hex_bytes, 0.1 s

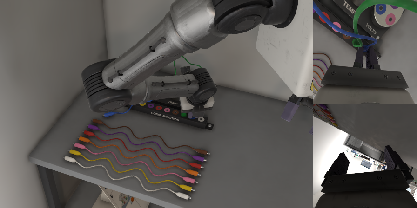R 398 844 863, -48 71 -52, 85 52 -6, 94. L 112 934 1014, -5 93 37, 99 0 14, 11. Base. Camera 1827, 0 66 75, 100 0 0

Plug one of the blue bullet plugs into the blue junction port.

8008008008008008000007E77FC800800800800FFF800800800
